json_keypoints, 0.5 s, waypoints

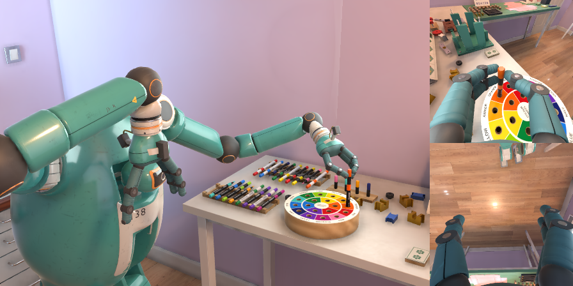R 303 -189 334, 0 0 -100, 18 98 -1, 126, tips 0 -75 146, 12 74 147, -12 74 147. L 548 479 165, 66 -61 -44, -68 -74 0, 7, tips 0 12 145, 12 -12 146, -12 -11 146. Base. Camera 829 -924 764, -44 84 -33, 89 45 -5
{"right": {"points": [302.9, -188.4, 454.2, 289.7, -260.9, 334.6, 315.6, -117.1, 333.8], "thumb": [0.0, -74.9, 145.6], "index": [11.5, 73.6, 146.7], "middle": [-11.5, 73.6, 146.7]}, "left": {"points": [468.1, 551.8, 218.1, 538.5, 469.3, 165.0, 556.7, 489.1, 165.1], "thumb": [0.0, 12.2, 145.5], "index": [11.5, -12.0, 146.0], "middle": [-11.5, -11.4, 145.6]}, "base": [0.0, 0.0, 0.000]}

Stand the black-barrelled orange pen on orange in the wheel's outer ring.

{"right": {"points": [302.8, -188.3, 454.4, 289.5, -260.9, 334.9, 315.2, -117.1, 333.8]}, "left": {"points": [468.8, 551.2, 218.5, 541.2, 471.7, 164.5, 554.7, 486.4, 164.6], "thumb": [0.0, 11.1, 144.9], "index": [11.5, -10.4, 145.5], "middle": [-11.5, -9.9, 145.0]}, "base": [-0.1, 0.0, 0.000]}
